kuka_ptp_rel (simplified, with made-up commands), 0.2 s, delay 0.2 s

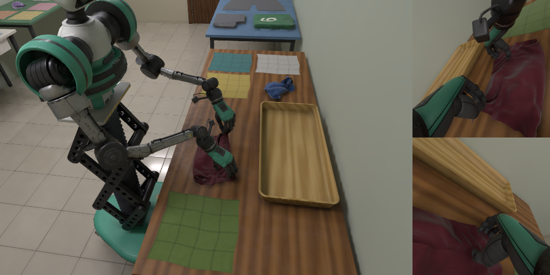R joints 22 12 -44 79 -7 -65 58, 497 -67 796, -3 1 -100, 98 -20 -3, 45, tips 16 19 124, 21 78 125, 4 81 125, -13 78 122, -28 80 110. L joints 14 26 -26 93 40 -58 -19, 472 128 847, -1 0 -100, -75 66 0, 0, tips 14 -47 122, 21 -55 125, 4 -56 125, -13 -51 122, -28 -53 110. Torso joints 380. Base. Camera 575 -858 1680, -14 74 -66, 99 15 -3

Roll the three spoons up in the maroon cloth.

R: PTP_REL {A1 -0.23, A2 0.06, A3 -0.05, A4 0.27, A5 -0.15, A6 -0.08, A7 0.12}
R: GRIP(18.4)
R: SET_thumb({thumb_x -0.8, thumb_y -5.9, thumb_z 2.6})
R: SET_index({index_x -0.2, index_y 1.6, index_z 0.9})
R: SET_middle({middle_x 0.0, middle_y -1.0, middle_z 0.1})
R: SET_ring({ring_x 0.0, ring_y -2.2, ring_z 0.0})
R: SET_little({little_x 0.0, little_y -2.1, little_z 0.1})
